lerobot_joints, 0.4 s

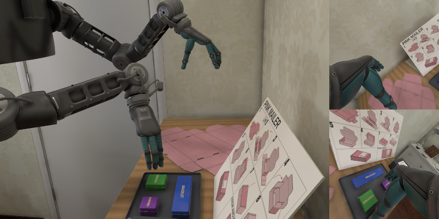R joints 34 26 -53 96 14 -105 103, 519 -163 949, -7 14 -99, 51 -84 -15, 96, tips 15 -12 123, 21 106 124, 4 106 125, -13 107 122. L joints 48 15 -33 92 24 -90 29, 642 103 1155, -1 -4 -100, -99 11 1, 96, tips 15 12 123, 21 -106 124, 4 -106 125, -13 -107 122. Torso joints 659. Base. Camera 722 -838 1283, -22 93 -28, 98 20 -7
{"right_j1.pos": 34.3, "right_j2.pos": 25.5, "right_j3.pos": -52.9, "right_j4.pos": 96.3, "right_j5.pos": 14.3, "right_j6.pos": -105.3, "right_j7.pos": 103.4, "right_grip.pos": 100, "right_thumb_x.pos": 14.9, "right_thumb_y.pos": -12.1, "right_thumb_z.pos": 123.0, "right_index_x.pos": 21.1, "right_index_y.pos": 105.7, "right_index_z.pos": 124.2, "right_middle_x.pos": 4.0, "right_middle_y.pos": 106.3, "right_middle_z.pos": 125.3, "right_ring_x.pos": -12.5, "right_ring_y.pos": 106.7, "right_ring_z.pos": 121.6, "left_j1.pos": 47.9, "left_j2.pos": 15.3, "left_j3.pos": -33.0, "left_j4.pos": 91.7, "left_j5.pos": 24.1, "left_j6.pos": -90.2, "left_j7.pos": 28.6, "left_grip.pos": 100, "left_thumb_x.pos": 15.1, "left_thumb_y.pos": 12.0, "left_thumb_z.pos": 123.1, "left_index_x.pos": 21.1, "left_index_y.pos": -105.7, "left_index_z.pos": 124.2, "left_middle_x.pos": 4.0, "left_middle_y.pos": -106.2, "left_middle_z.pos": 125.3, "left_ring_x.pos": -12.5, "left_ring_y.pos": -106.9, "left_ring_z.pos": 121.5, "t1.pos": 658.8, "forward.pos": 0.0, "left.pos": 0.0, "turn_left.pos": 0.0}

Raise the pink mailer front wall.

{"right_j1.pos": 34.3, "right_j2.pos": 25.5, "right_j3.pos": -52.9, "right_j4.pos": 96.4, "right_j5.pos": 14.3, "right_j6.pos": -105.4, "right_j7.pos": 103.5, "right_grip.pos": 100, "right_thumb_x.pos": 14.9, "right_thumb_y.pos": -12.0, "right_thumb_z.pos": 123.1, "right_index_x.pos": 21.1, "right_index_y.pos": 105.6, "right_index_z.pos": 124.3, "right_middle_x.pos": 3.9, "right_middle_y.pos": 106.3, "right_middle_z.pos": 125.3, "right_ring_x.pos": -12.6, "right_ring_y.pos": 106.7, "right_ring_z.pos": 121.6, "left_j1.pos": 31.5, "left_j2.pos": 11.7, "left_j3.pos": -24.1, "left_j4.pos": 95.8, "left_j5.pos": 11.2, "left_j6.pos": -88.2, "left_j7.pos": 25.0, "left_grip.pos": 100, "left_thumb_x.pos": 15.1, "left_thumb_y.pos": 12.0, "left_thumb_z.pos": 123.1, "left_index_x.pos": 21.1, "left_index_y.pos": -105.6, "left_index_z.pos": 124.2, "left_middle_x.pos": 4.0, "left_middle_y.pos": -106.2, "left_middle_z.pos": 125.3, "left_ring_x.pos": -12.5, "left_ring_y.pos": -106.9, "left_ring_z.pos": 121.5, "t1.pos": 657.8, "forward.pos": 0.0, "left.pos": 0.0, "turn_left.pos": 0.0}
